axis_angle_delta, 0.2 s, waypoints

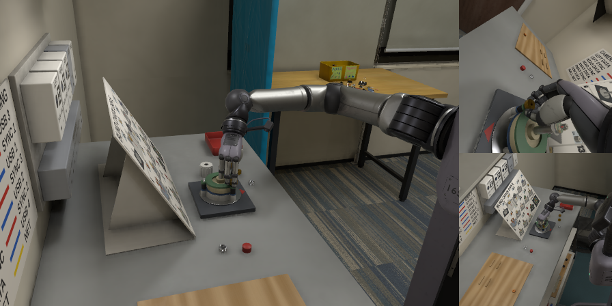R 393 -411 72, 9 8 -99, 70 70 11, 7, tips 12 30 104, 21 53 106, 4 45 104, -9 35 48. Base. Camera 872 263 546, -51 -74 -43, -83 56 4

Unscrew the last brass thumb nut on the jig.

position: -0.1 0.1 0.0; rotation: 0.01 0.01 1.00 29.5; gripper: 0.0; thumb: 0.2 1.7 -0.6; index: -0.3 -1.7 -0.6; middle: 0.0 -0.7 -0.4; ring: 0.0 0.0 -0.1
base: 0.0 0.0 0.0
